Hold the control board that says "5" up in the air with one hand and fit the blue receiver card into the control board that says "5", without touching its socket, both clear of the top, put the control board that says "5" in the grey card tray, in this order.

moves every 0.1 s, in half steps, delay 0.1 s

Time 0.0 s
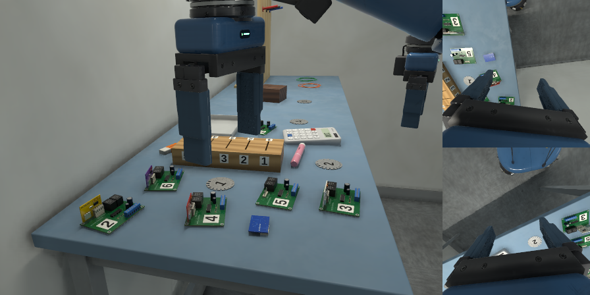C521 R598551413500600500445500416094e666514378 L503533338500600500446500416094e571500305

hold
B501497503
B505491510
B510482519
B515472529
B520464537
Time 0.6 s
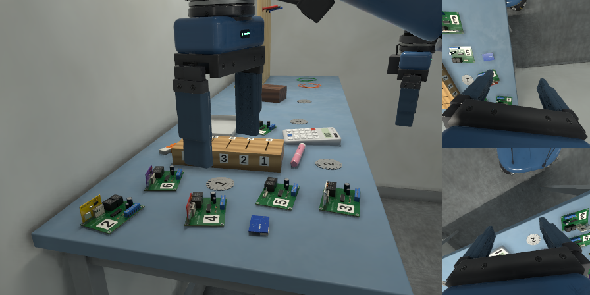C521 R593550417500600501450501413094e663514386 L503533336500600501450501413094e573500308

B524458544
R500502506 L500500506 B528452551
B531448557
B532445560
B533444561
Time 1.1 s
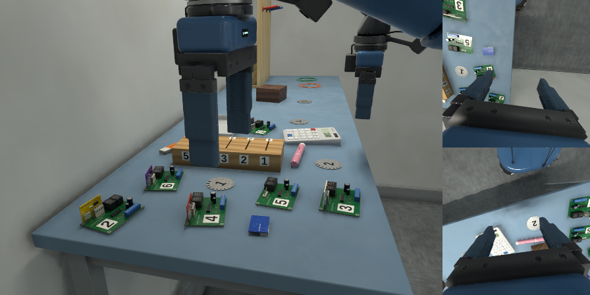C521 R577551432500600500466500406094e653514410 L503533337500600500466500406094e576500319

B533443561
B533444560
B531448557
B528452552
B525457546
